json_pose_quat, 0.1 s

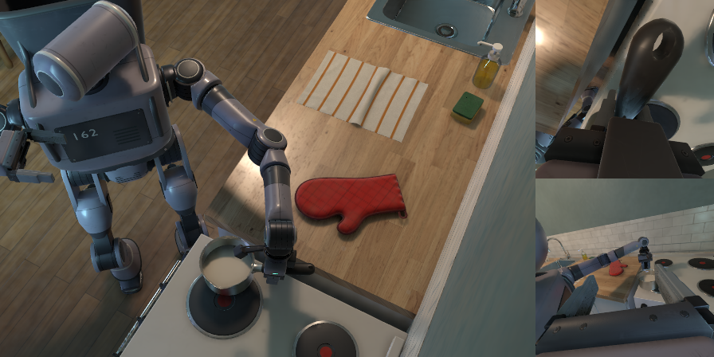R 298 -99 339, 36 93 -7, 93 -36 -1, 94. L 585 321 48, -2 -7 -100, 92 -40 1, 31. Camera 1129 151 1362, -52 15 -84, 29 96 -1
{"right": {"position": [0.298, -0.099, 0.339], "rotation": [0.386, -0.605, -0.412, -0.561], "gripper": 0.094}, "left": {"position": [0.585, 0.321, 0.048], "rotation": [0.025, 0.835, 0.549, -0.030], "gripper": 0.031}}

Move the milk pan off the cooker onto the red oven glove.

{"right": {"position": [0.297, -0.099, 0.339]}, "left": {"position": [0.571, 0.322, 0.052], "rotation": [0.064, 0.799, 0.593, -0.082], "gripper": 0.020}}
